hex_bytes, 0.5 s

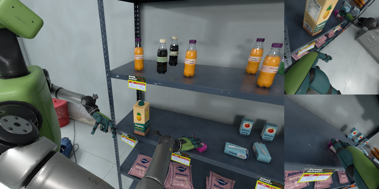R 217 642 625, 22 96 16, 78 -28 55, 31, tips 56 104 74, 27 145 95, 5 154 101, -17 147 95, -40 123 85. L -215 551 674, 8 45 -89, -86 -42 -30, 96, tips 15 13 123, 24 -105 125, 7 -106 125, -10 -40 66, -21 -39 60. Camera 634, -1 43 90, 100 1 0

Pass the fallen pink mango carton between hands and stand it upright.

8819805F988662582BB328008008007FF7FD8088058217EB80581A7DB800800800A4D6F493A90B72A5CD017800800800800800800800800800800800800800800800
